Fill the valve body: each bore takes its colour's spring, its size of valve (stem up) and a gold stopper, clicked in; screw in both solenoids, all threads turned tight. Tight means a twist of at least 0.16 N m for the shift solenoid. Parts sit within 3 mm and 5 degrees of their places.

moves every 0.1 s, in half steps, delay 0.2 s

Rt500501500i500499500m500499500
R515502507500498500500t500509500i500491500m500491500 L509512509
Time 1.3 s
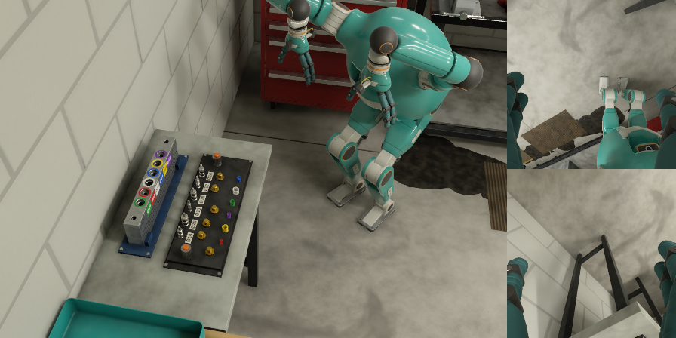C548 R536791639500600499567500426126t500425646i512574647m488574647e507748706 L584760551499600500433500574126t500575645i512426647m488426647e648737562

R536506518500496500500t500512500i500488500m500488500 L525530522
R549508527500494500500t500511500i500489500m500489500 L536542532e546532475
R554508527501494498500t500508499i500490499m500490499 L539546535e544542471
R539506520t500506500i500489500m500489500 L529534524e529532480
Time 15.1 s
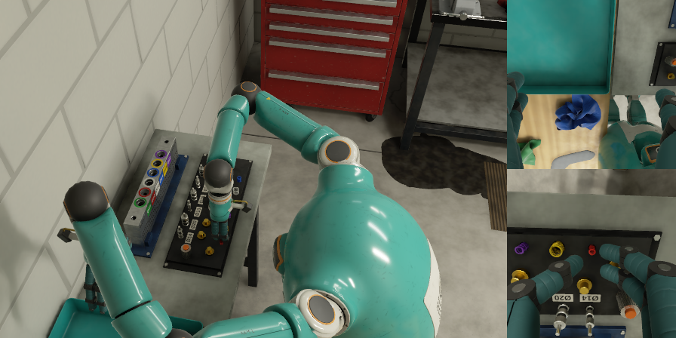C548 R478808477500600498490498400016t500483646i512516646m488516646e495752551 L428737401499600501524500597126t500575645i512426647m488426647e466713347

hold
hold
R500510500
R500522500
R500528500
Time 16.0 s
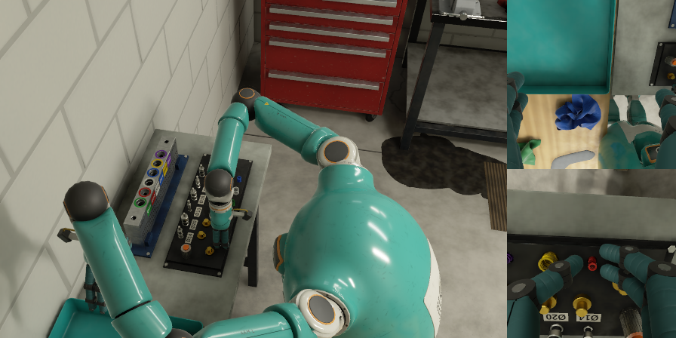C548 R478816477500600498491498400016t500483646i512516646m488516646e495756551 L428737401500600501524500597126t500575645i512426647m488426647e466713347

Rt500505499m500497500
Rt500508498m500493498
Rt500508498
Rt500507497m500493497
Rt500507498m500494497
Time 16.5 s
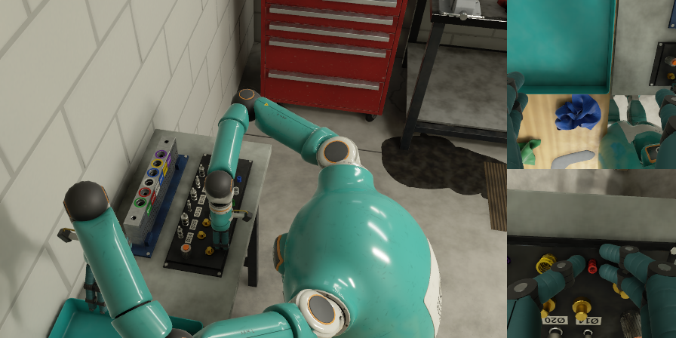C548 R478816477500600498491498400007t500489644i512516646m488511645e495756551 L428737401499600501524500597126t500575645i512426647m488426647e466713347

Rm500494497
hold
hold
hold
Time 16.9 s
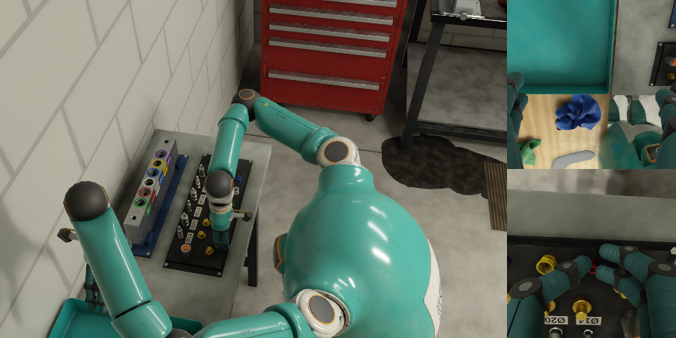C548 R478816477500600498491498400004t500492644i512516646m488511645e495756551 L428737401499600501524500597126t500575645i512426647m488426647e466713347

R500480500
R497456503
R475438511500502500500
R453432521500504500500
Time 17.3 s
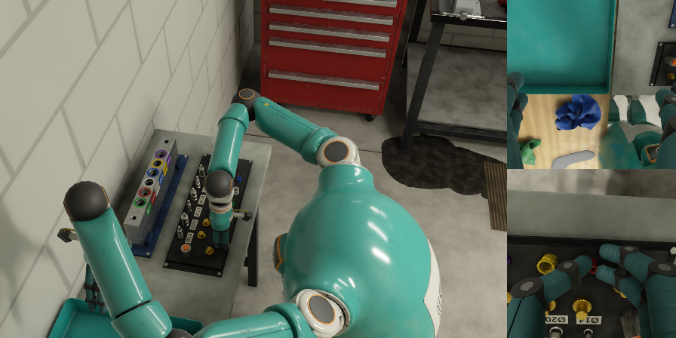C548 R478813477500600498491498400004t500492644i512516646m488511645e495754551 L428737401500600501524500597126t500575645i512426647m488426647e466713347

R436436530500504500500
R424444536500504500500
R418450540e502474496
R416456541502504501500e497476492
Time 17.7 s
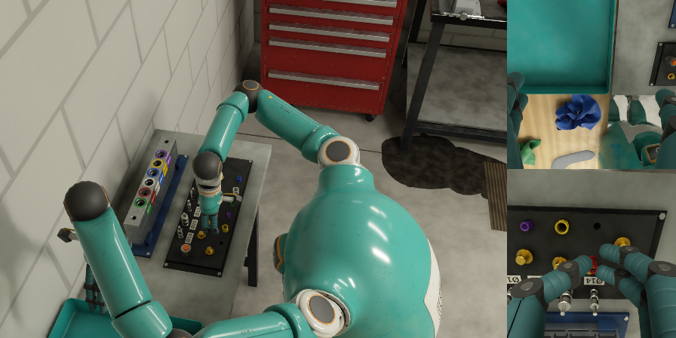C548 R467799482500600498489498401004t500492644i512516646m488511645e497747552 L428737401499600501524500597126t500575645i512426647m488426647e466713347

R416460541502504501500e492480488
R414464540500504500500
R413466542
R413470542501504503500
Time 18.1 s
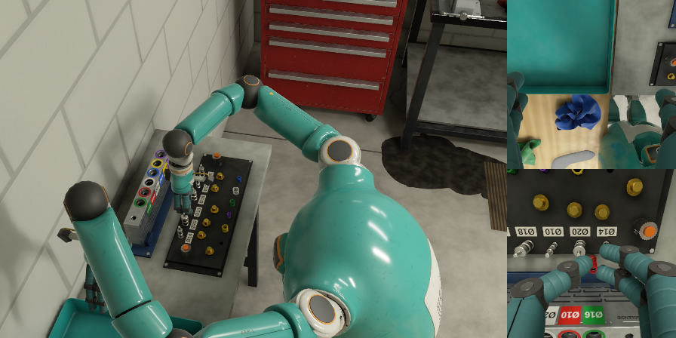C548 R449789491500600498486498401004t500492644i512516646m488511645e495743549 L428737401500600500524500597126t500575645i512426647m488426647e466713347

R411476541501504503500
R416486541502504501500
R438506529502504501500
R466520517501504503500
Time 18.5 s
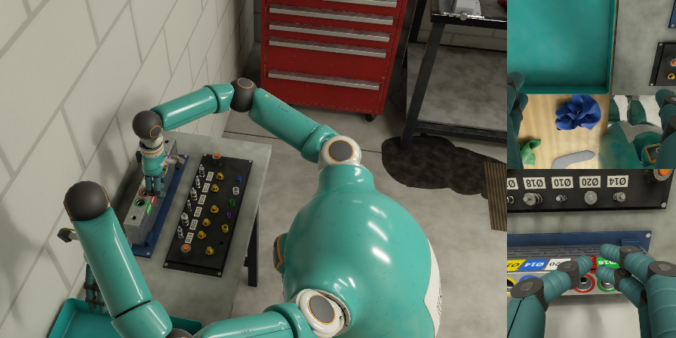C548 R430783500500600497484497401004t500492644i512516646m488511645e489742542 L428737401499600500524500597126t500575645i512426647m488426647e466713347

R486518507
R497508503
R500502500
hold
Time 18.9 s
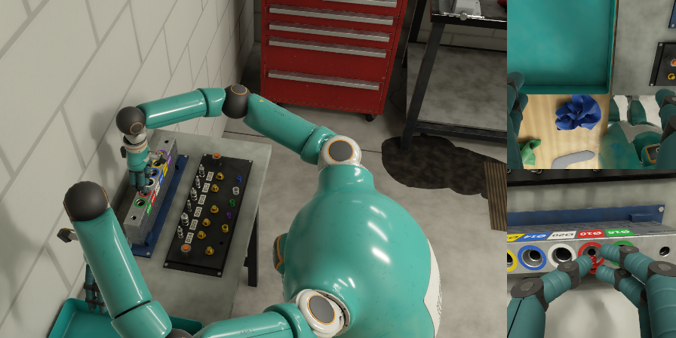C548 R423786503499600498482498402004t500492644i512516646m488511645e488743540 L428737401499600500524500597126t500575645i512426647m488426647e466713347

hold
R500508500
R502516501
R502518501
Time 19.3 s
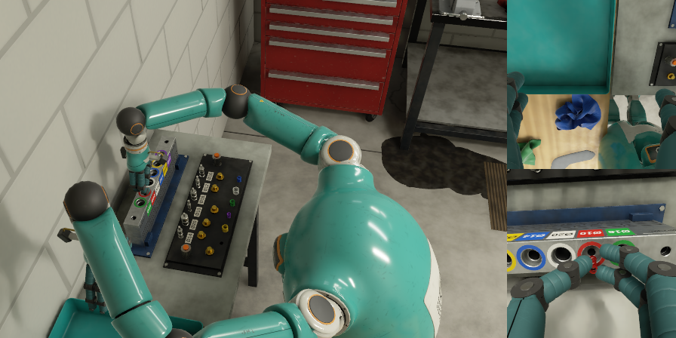C548 R423787503499600498481498402004t500492644i512516646m488511645e488743540 L428737401499600501524500597126t500575645i512426647m488426647e466713347

R500516500
R500514500
R500512500
hold
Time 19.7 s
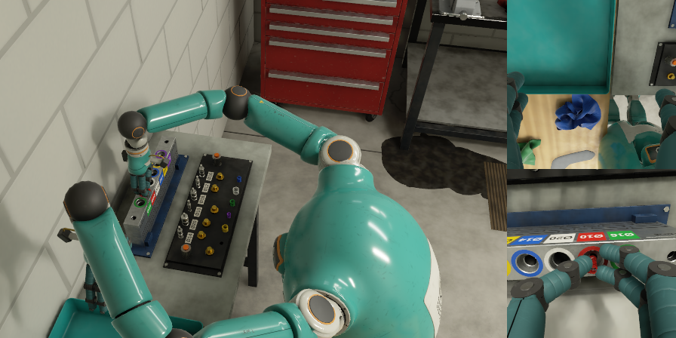C548 R423790503499600498482498402004t500492644i512516646m488511645e488745541 L428737401499600501524500597126t500575645i512426647m488426647e466713347

R500502500
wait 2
Rt500502499m500497499
Rt500501500m500499500
Rt500498500i500502500m500501500
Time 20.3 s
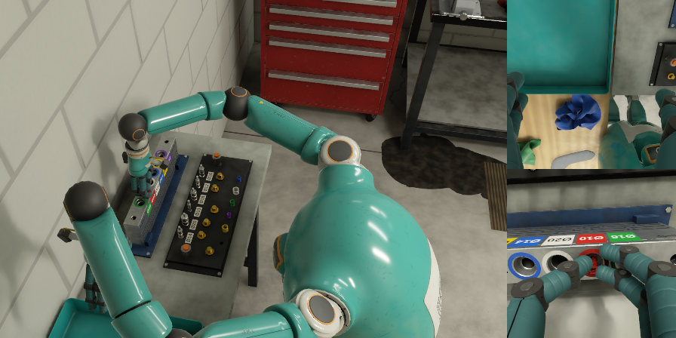C548 R423791503499600498481498402004t500492644i512516646m488511645e488746541 L428737401499600501524500597126t500575645i512426647m488426647e466713347

Rt500497500i500503500m500503500
Rt500496500i500505500m500504500
R500498500t500491500i500505500m500507500
R504480500t500491501i500502500m500505501e504482502
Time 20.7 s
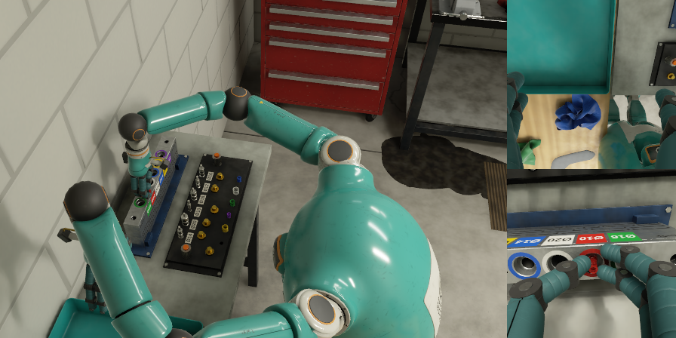C548 R423791503499600498481498402009t500490644i512518646m488513645e488746541 L428737401499600501524500597126t500575645i512426647m488426647e466713347

R517466497t500492501
R550476486i500499500m500502501
R585500477
R602518474
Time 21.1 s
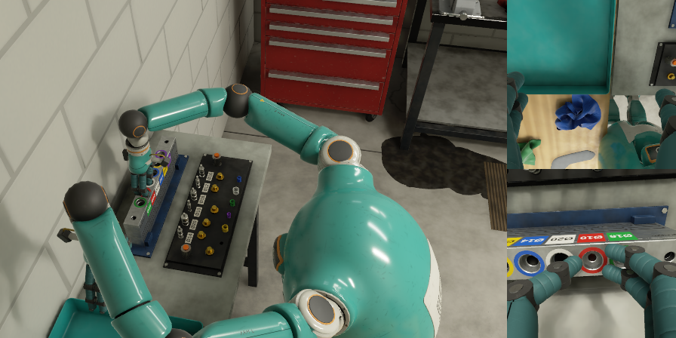C548 R426787503499600498481498402023t500480645i512521646m488519646e490743544 L428737401500600501524500597126t500575645i512426647m488426647e466713347

R604526474
R600532473e535506538
R600536473e533504533
R599540475e531506529
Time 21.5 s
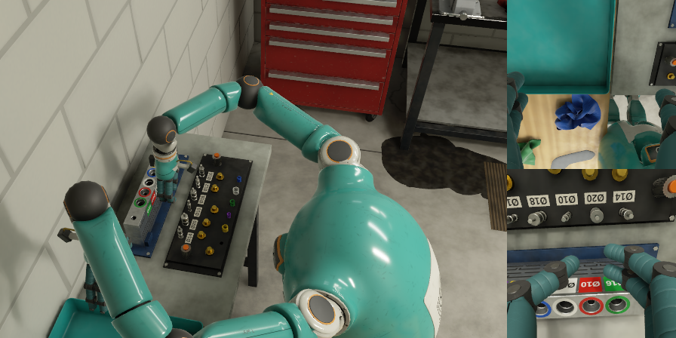C548 R447790497498600498481498402024t500479645i512520646m488519646e499744554 L428737401500600501524500597126t500575645i512426647m488426647e466713347

R597542474
R595548475
R585550477
R562552484
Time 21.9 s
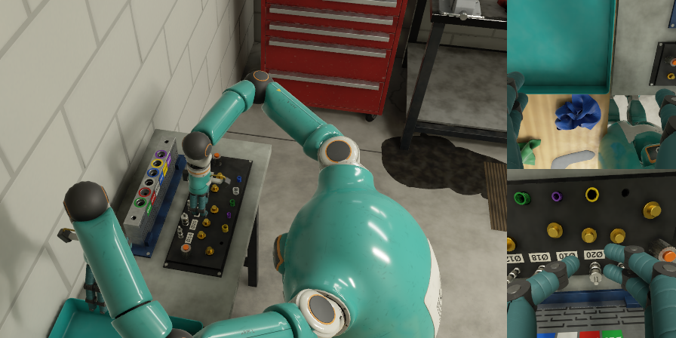C548 R471801491498600498481498402024t500479645i512520646m488519646e504747559 L428737401500600501524500597126t500575645i512426647m488426647e466713347

R532544492
R512528497
hold
hold
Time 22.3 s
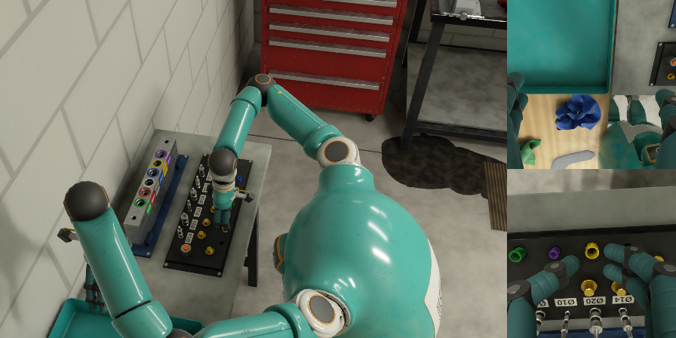C548 R480810488499600498481498402024t500479645i512520646m488519646e505751560 L428737401499600501524500597126t500575645i512426647m488426647e466713347

hold
R500510500
R500522500
R500526500
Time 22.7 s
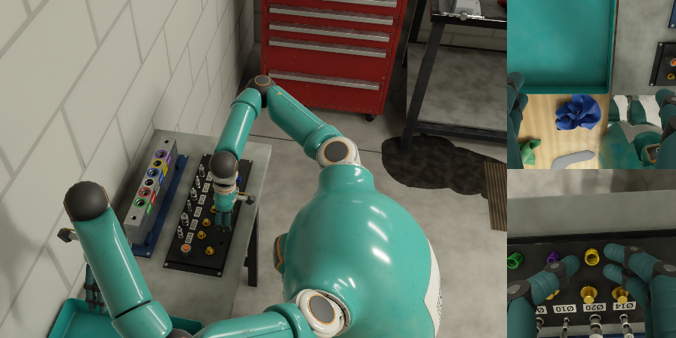C548 R480811488499600498481498402024t500479645i512520646m488519646e505752560 L428737401499600501524500597126t500575645i512426647m488426647e466713347

R500524500
R500516500
hold
hold
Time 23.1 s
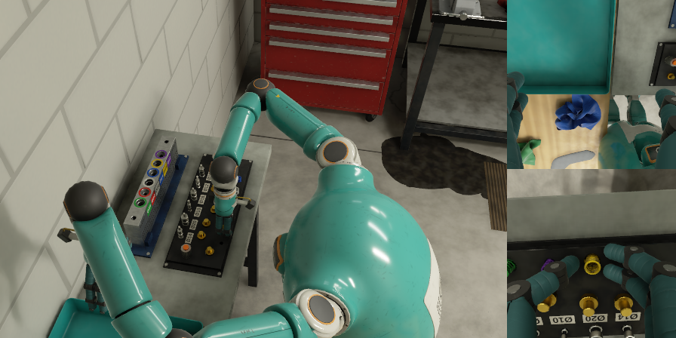C548 R480816488499600498481498402024t500479645i512520646m488519646e505755560 L428737401499600501524500597126t500575645i512426647m488426647e466713347

hold
Rt500505500m500493498
Rt500506499
Rt500506499
Rt500506499m500494498
Rm500494498
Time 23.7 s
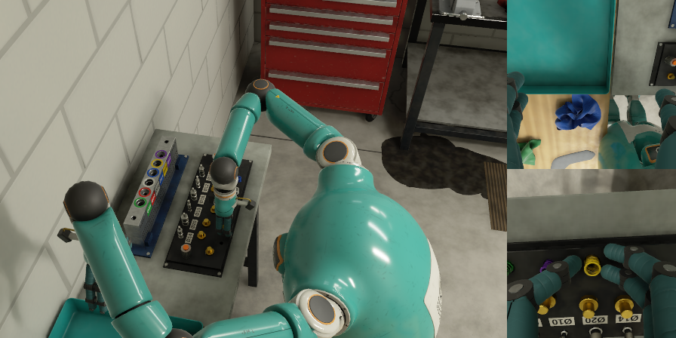C548 R480816488499600498481498402017t500483645i512520646m488514645e505755560 L428737401499600501524500597126t500575645i512426647m488426647e466713347

Rt500504500
hold
hold
hold
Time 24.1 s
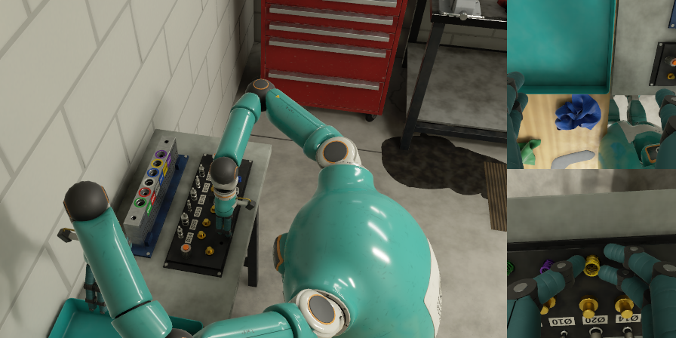C548 R480816488499600498481498402015t500485645i512520646m488513645e505755560 L428737401499600501524500597126t500575645i512426647m488426647e466713347

R499478502
R494452504
R474434519
R451430539
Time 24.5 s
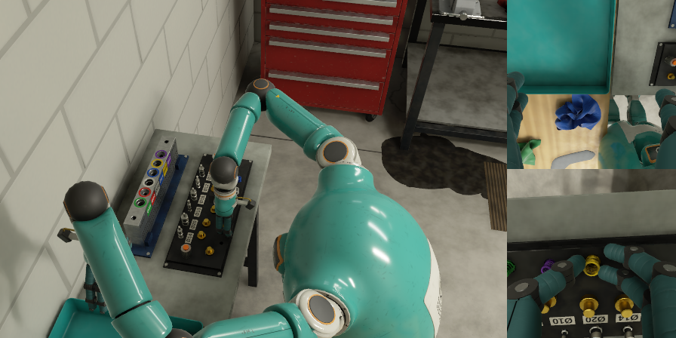C548 R480811489499600498481498402015t500485646i512520646m488513645e505752560 L428737401500600501524500597126t500575645i512426647m488426647e466713347

R436436554
R429446560
R425452563e508478501
R423456564e500478496
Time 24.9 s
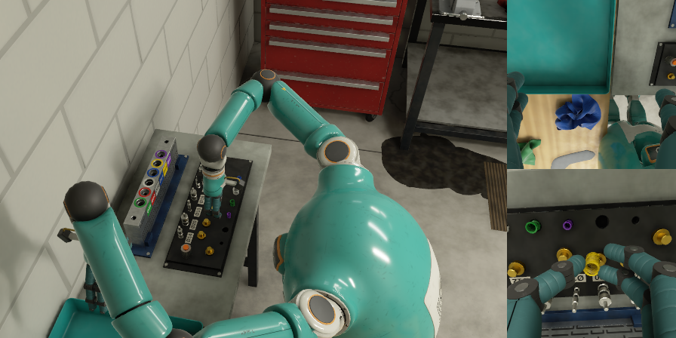C548 R467797499499600498481498402015t500485646i512520646m488513645e509746562 L428737401499600501524500597126t500575645i512426647m488426647e466713347

R420460565
R422466566
R419466567
R420472565
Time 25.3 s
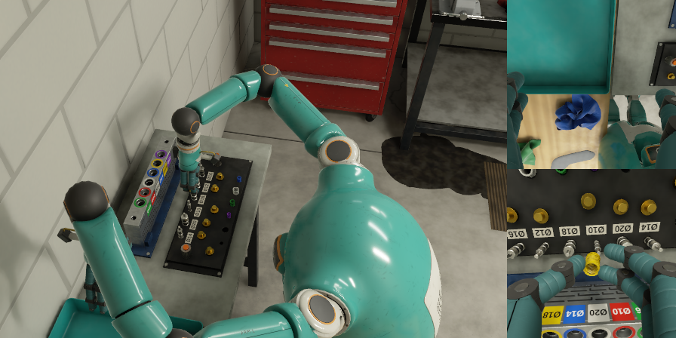C548 R452789511500600497481497402015t500485646i512520646m488513645e508743561 L428737401500600500524500597126t500575645i512426647m488426647e466713347

R419478567
R423486564
R442506546
R465522528
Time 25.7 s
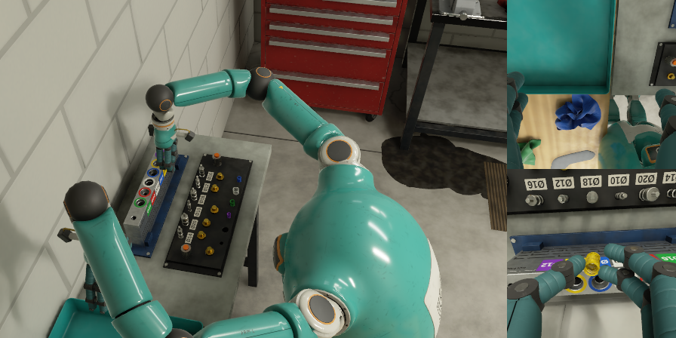C548 R435783526500600497482497402015t500485646i512520646m488513645e501742555 L428737401499600500524500597126t500575645i512426647m488426647e466713347

R485518513
hold
hold
hold
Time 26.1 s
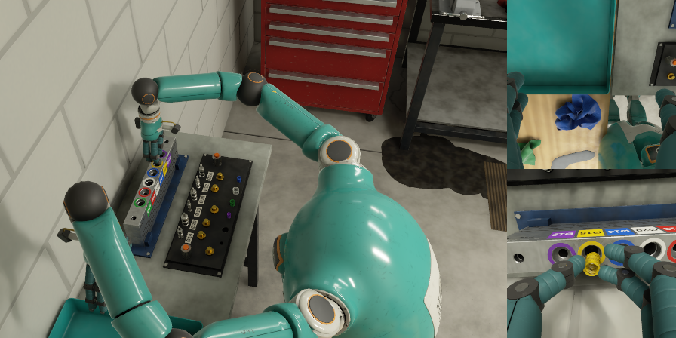C548 R428786531499600498482498402015t500485646i512520646m488513645e499744554 L428737401499600500524500597126t500575645i512426647m488426647e466713347

R499504497509500495500
R500508496515500491500
R500508496511500494500
R501510498
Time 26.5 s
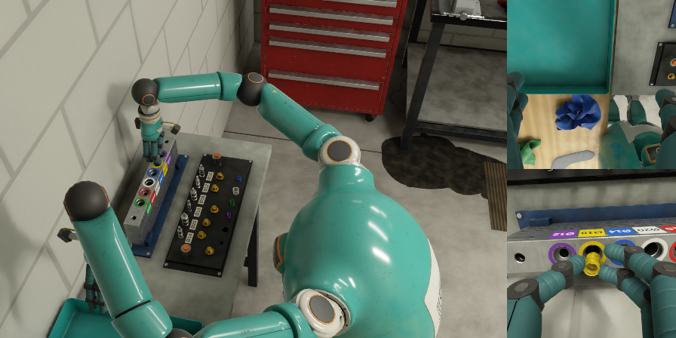C548 R428786531502600502482502402014t500485646i512520646m488513645e497744552 L428737401499600500524500597126t500575645i512426647m488426647e466713347

R500512500e502498501
R499516502
R500512500
R502514501
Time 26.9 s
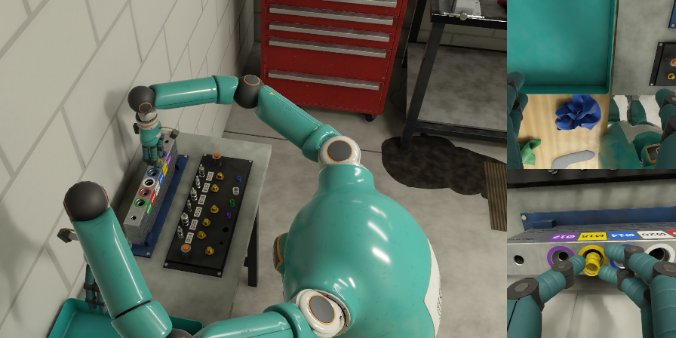C548 R428789531503600505482506402014t500485646i512520646m488513645e497743551 L428737401499600501524500597126t500575645i512426647m488426647e466713347

R500506500
hold
hold
Rt500502499m500497499
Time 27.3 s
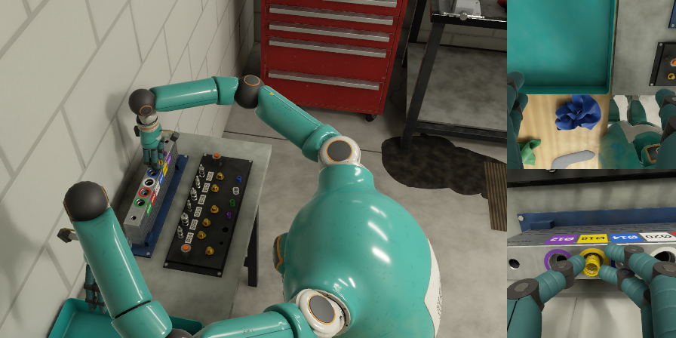C548 R429791531503600505482506402014t500485646i512520646m488513645e497744552 L428737401499600501524500597126t500575645i512426647m488426647e466713347

Rt500499500m500499500
Rt500498500i500502500m500502500
Rt500497500i500503500m500503500
Ri500502500m500503500
R500498500t500497500i500499500
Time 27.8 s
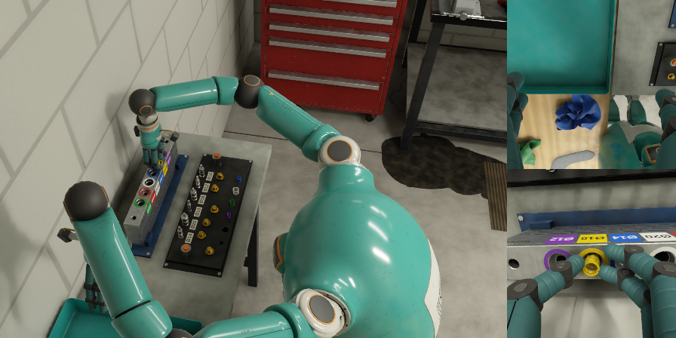C548 R428791531503600505482506402018t500483646i512522646m488515645e497744552 L428737401499600501524500597126t500575645i512426647m488426647e466713347

R501480498t500496500i500497500m500502501
R507464494t500497500m500502501
R535466481m500502501
R565482463497500501500m500502501
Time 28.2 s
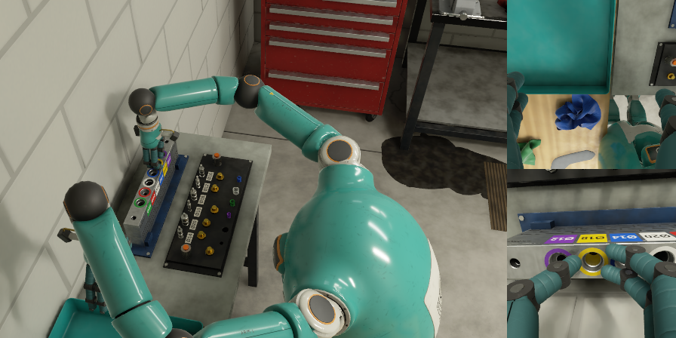C548 R429787530503600505482506402023t500479646i512520646m488518645e497743551 L428737401500600501524500597126t500575645i512426647m488426647e466713347

R582502456
R585516453497500501500e544498538
R585526453496502500500
R585532453496502500500
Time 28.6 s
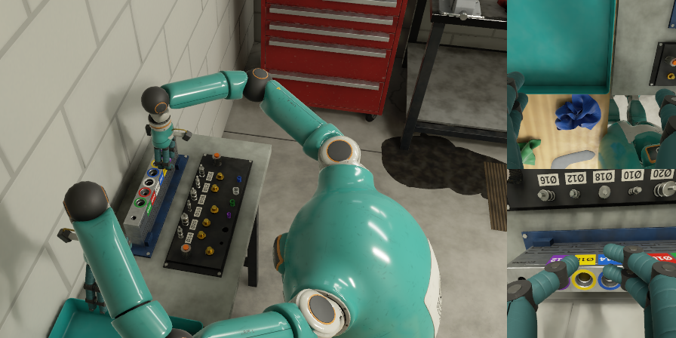C548 R445786521502600504482504402024t500479646i512520646m488519646e506742559 L428737401500600501524500597126t500575645i512426647m488426647e466713347

R583536452496500500500m500501500
R581538451
R580540455496500500500
R577544456
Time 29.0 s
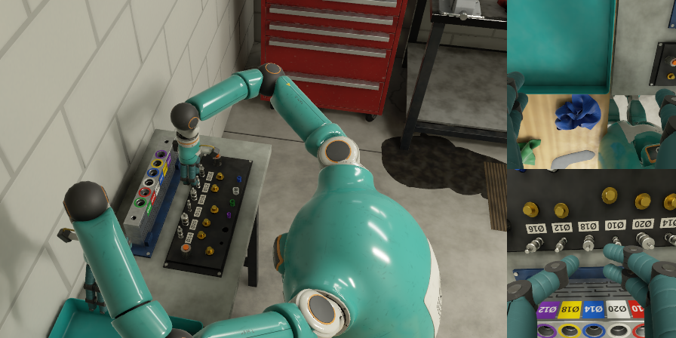C548 R461793512501600502481502402024t500479646i512520646m488520646e513744565 L428737401500600501524500597126t500575645i512426647m488426647e466713347

R576550458496500500500e516510509
R568552461e511510509
R547548473496500500500
R524542487
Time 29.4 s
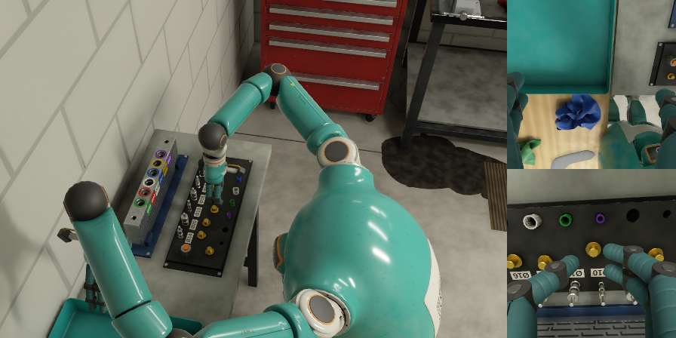C548 R477803503500600500481500402024t500479646i512520646m488520646e516746567 L428737401499600501524500597126t500575645i512426647m488426647e466713347

R509526495
hold
hold
hold
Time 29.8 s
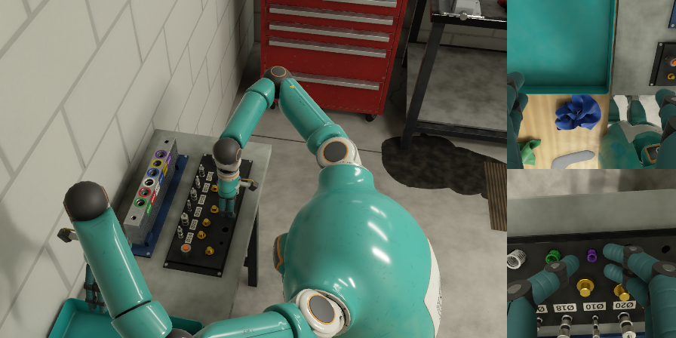C548 R482810500500600498481498402024t500479646i512520646m488520646e517749567 L428737401500600501524500597126t500575645i512426647m488426647e466713347

R499510502
R499522502
R499528502
R499524502
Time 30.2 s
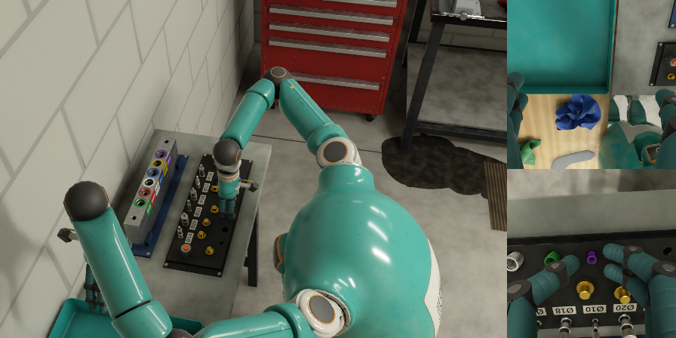C548 R482812500500600498481498402024t500479646i512520646m488520646e517750568 L428737401499600501524500597126t500575645i512426647m488426647e466713347

R500516500499500502500
hold
hold
hold
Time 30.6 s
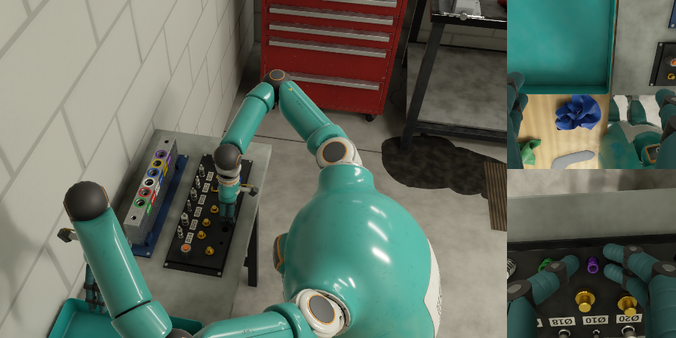C548 R482816500499600498481498402024t500479646i512520646m488520646e517752568 L428737401499600501524500597126t500575645i512426647m488426647e466713347

Rt500507499m500494499
Rm500493498
Rt500507499
Rt500507498m500494498
Rt500507498m500494498
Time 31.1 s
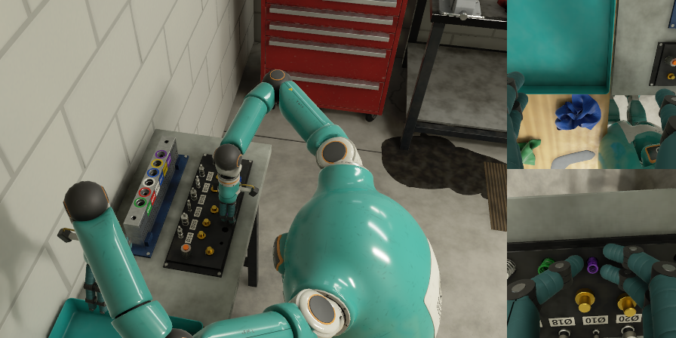C548 R482816500499600498481498402015t500485645i512520646m488514645e517752568 L428737401499600501524500597126t500575645i512426647m488426647e466713347

Rt500507498
Rt500506499m500494498
hold
Rt500505499
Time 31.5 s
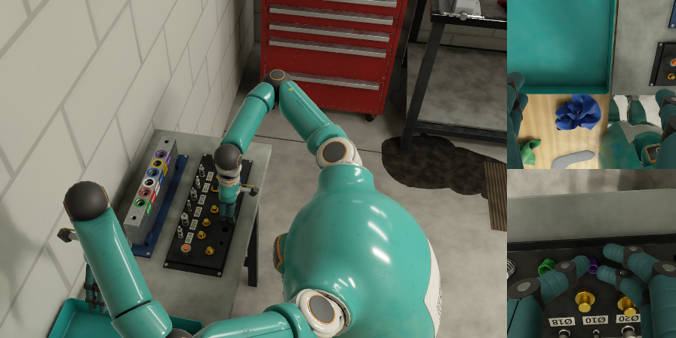C548 R482816500499600498481498402008t500491644i512520646m488512644e517752568 L428737401499600501524500597126t500575645i512426647m488426647e466713347

Rt500506498
hold
hold
R500476500
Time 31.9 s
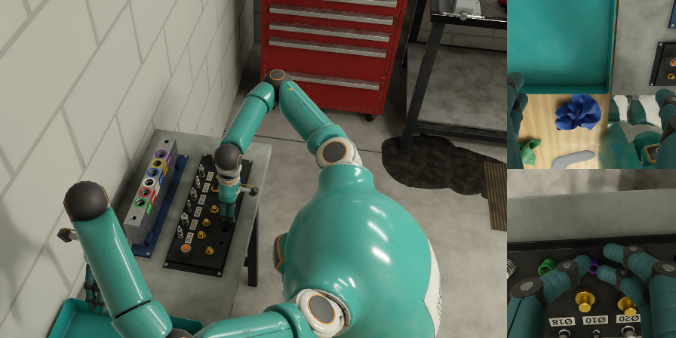C548 R482816500499600498481498402008t500491644i512520646m488512644e517752568 L428737401499600501524500597126t500575645i512426647m488426647e466713347

R496452505
R476436520
R453432536
R435434547
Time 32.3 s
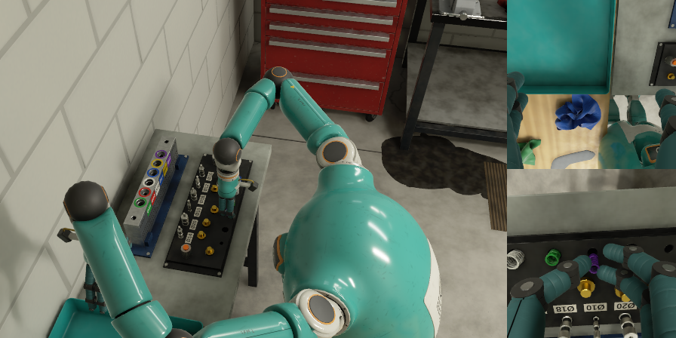C548 R479805503499600498481498402007t500492644i512520646m488512645e518748568 L428737401499600501524500597126t500575645i512426647m488426647e466713347

R427444555
R424452560
R422456561e483486488
R420460560e478486486
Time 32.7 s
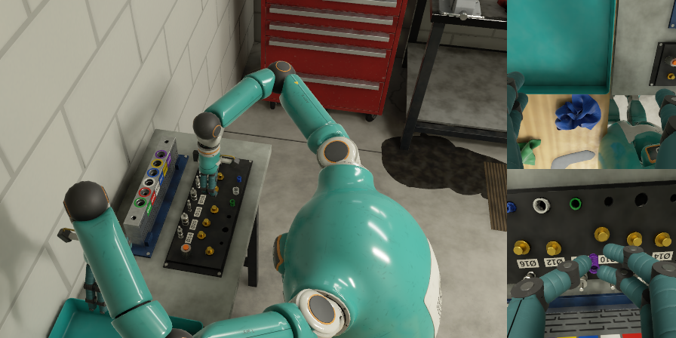C548 R463793515500600497481497402007t500492644i512520646m488512645e518744568 L428737401499600501524500597126t500575645i512426647m488426647e466713347

R420462560
R419468562
R418470564
R418478564
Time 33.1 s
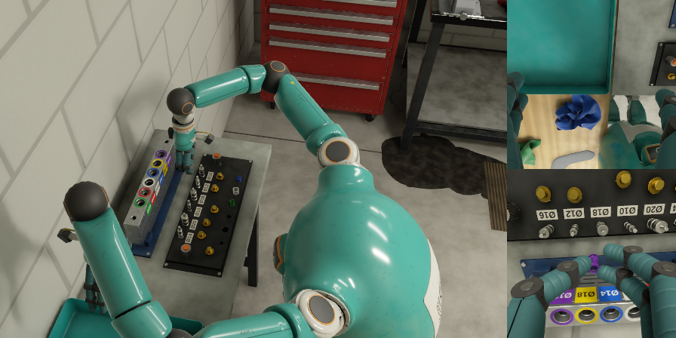C548 R446785528500600497481497402007t500492644i512520646m488512645e512742564 L428737401499600501524500597126t500575645i512426647m488426647e466713347

R422486561
R441506543
R466522526
R485520513
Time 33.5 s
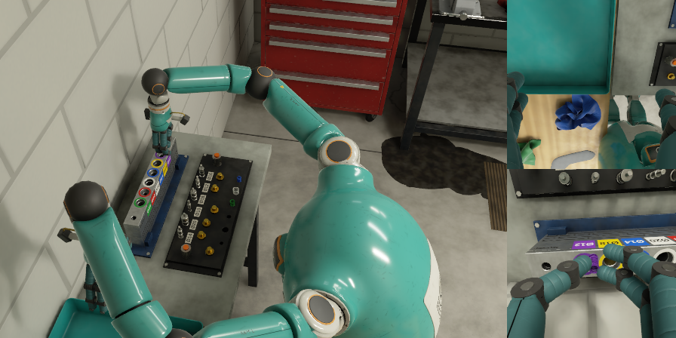C548 R431784539500600497481497402007t500492644i512520646m488512645e503743557 L428737401499600500524500597126t500575645i512426647m488426647e466713347

hold
hold
hold
R500508500
